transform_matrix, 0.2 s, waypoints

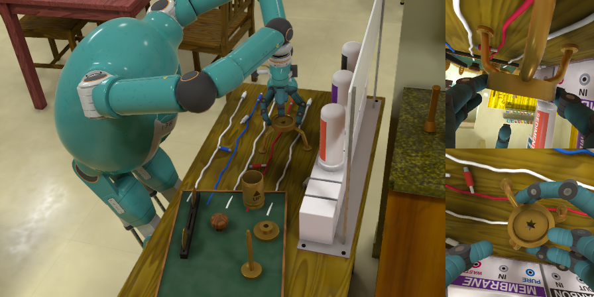R 499 -1 138, 1 1 -100, -29 96 0, 55, tips 0 -36 134, 12 36 136, -12 36 136. L 497 20 84, 28 -85 -45, 92 37 -14, 71, tips 0 43 147, 12 -40 149, -12 -51 147. Base. Camera 901 -1252 1046, -34 71 -62, 93 37 -9
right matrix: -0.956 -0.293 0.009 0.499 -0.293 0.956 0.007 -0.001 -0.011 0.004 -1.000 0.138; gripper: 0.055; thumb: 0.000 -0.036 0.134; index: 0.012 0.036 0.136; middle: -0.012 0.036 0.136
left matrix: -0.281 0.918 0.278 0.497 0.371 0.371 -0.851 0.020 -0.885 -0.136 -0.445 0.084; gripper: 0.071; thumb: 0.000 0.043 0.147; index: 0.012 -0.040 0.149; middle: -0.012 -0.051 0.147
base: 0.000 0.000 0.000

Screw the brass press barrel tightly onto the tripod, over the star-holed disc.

right matrix: -0.956 -0.293 0.008 0.500 -0.293 0.956 0.005 -0.012 -0.009 0.002 -1.000 0.149; gripper: 0.056
left gripper: 0.056; thumb: 0.000 0.026 0.145; index: 0.012 -0.016 0.145
